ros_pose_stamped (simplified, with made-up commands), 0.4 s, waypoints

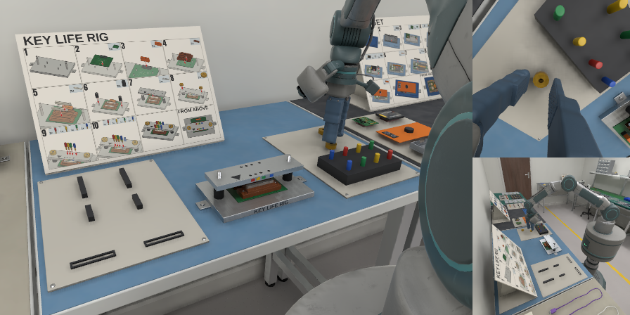R 686 -133 37, -7 6 -100, -77 63 9, 35. Base. Camera -105 198 396, 88 -11 -45, -12 -99 2
pose: {position: {x: 0.6857, y: -0.1328, z: 0.0374}, orientation: {x: 0.429, y: -0.902, z: -0.043, w: 0.020}}
gripper: {position: 0.0346}
base: {forward: 0.0000, left: 0.0000, turn_left: 0.000}

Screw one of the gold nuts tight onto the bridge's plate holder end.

pose: {position: {x: 0.6877, y: -0.1343, z: 0.0134}, orientation: {x: 0.429, y: -0.902, z: -0.043, w: 0.020}}
base: {forward: 0.0000, left: -0.0001, turn_left: 0.000}
